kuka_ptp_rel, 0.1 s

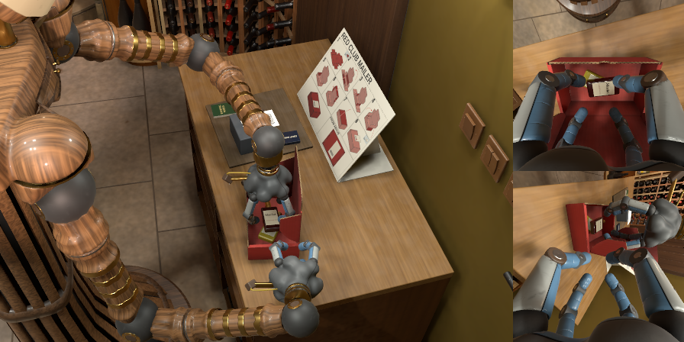R joints 57 9 -31 109 71 -111 -26, 570 -243 959, 21 84 -50, 77 17 61, 45, tips 0 -33 179, 33 0 178, 0 32 179, -33 0 179. L joints 24 61 -93 107 61 -95 25, 556 -42 907, 1 0 -100, -55 84 -1, 78, tips 0 49 178, 47 2 178, -2 -48 178, -48 -3 178. Torso joints 413. Base. Camera 273 -1051 2329, 15 62 -77, 97 -25 0

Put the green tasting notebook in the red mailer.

R: PTP_REL {A1 -0.01, A2 -0.02, A3 -0.01, A4 -0.09, A5 -0.06, A6 0.04, A7 -0.11}
R: GRIP(45.4)
L: PTP_REL {A1 2.41, A2 0.04, A3 -0.90, A4 3.26, A5 0.30, A6 -0.85, A7 -0.07}
L: GRIP(83.5)
L: SET_index({index_x 0.6, index_y -1.1, index_z 0.6})
